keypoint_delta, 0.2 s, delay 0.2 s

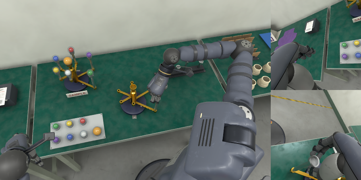R 116 830 475, 1 100 0, -55 1 -83, 20, tips 15 29 124, 24 64 126, 6 64 125, -10 43 56, -22 42 51. L -355 696 185, 0 100 0, 67 0 -74, 96, tips 15 12 123, 21 -106 124, 4 -106 125, -13 -107 122, -28 -104 102. Base. Camera 1008, 1 85 53, 100 -1 0

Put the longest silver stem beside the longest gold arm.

R500507500493500488509500512t502519494i498489496m500491497r500499500l500500500 L500500500 B500500500
